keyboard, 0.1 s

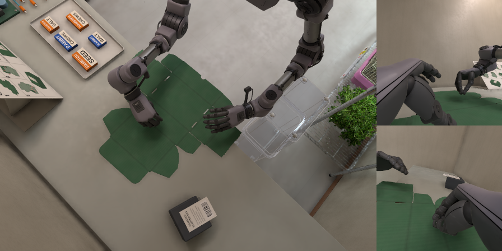R 22 1064 359, 49 87 -9, 34 -29 -89, 0, tips 15 41 124, 21 51 125, 5 50 125, -11 51 122, -29 52 109. L 223 1037 375, -89 46 4, 39 70 60, 90, tips 15 6 124, 25 -100 125, 5 -100 125, -16 -100 122, -39 -98 105. Base. Camera 1961, 13 95 30, 99 -13 0

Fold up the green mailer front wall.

B -2 0 -0.1
